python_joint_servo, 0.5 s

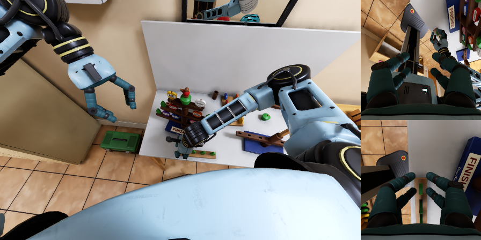R joints 79 38 -122 129 -133 55 -55, 285 -57 62, 9 24 -97, 94 -33 0, 20, tips 19 -18 131, 19 18 131, -19 18 131, -19 -17 131. L joints 91 41 -69 109 -56 105 16, 343 98 389, -37 -20 -91, 48 -88 0, 43, tips 19 29 131, 19 -30 131, -19 -30 131, -19 29 131. Torso joints 778. Base. Head -14 60. Camera 118 -16 661, 48 -12 -87, -24 -97 0
right.servo_j([1.371, 0.660, -2.128, 2.259, -2.328, 0.961, -0.958])
right.gripper.move(0.020)
right.move_thumb(0.019, -0.018, 0.131)
right.move_index(0.019, 0.018, 0.131)
right.move_middle(-0.019, 0.018, 0.131)
right.move_ring(-0.019, -0.017, 0.131)
left.servo_j([1.595, 0.723, -1.208, 1.896, -0.978, 1.832, 0.273])
left.gripper.move(0.043)
left.move_thumb(0.019, 0.029, 0.131)
left.move_index(0.019, -0.030, 0.131)
left.move_middle(-0.019, -0.030, 0.131)
left.move_ring(-0.019, 0.029, 0.131)
torso.move(0.778)
base.move(0.000, 0.000, 0.000)
head.move(-0.243, 1.049)

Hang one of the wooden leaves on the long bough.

right.servo_j([1.334, 0.648, -2.141, 2.218, -2.366, 0.938, -0.956])
right.move_index(0.019, 0.018, 0.132)
right.move_middle(-0.019, 0.018, 0.132)
right.move_ring(-0.019, -0.018, 0.132)
left.move_middle(-0.019, -0.029, 0.131)
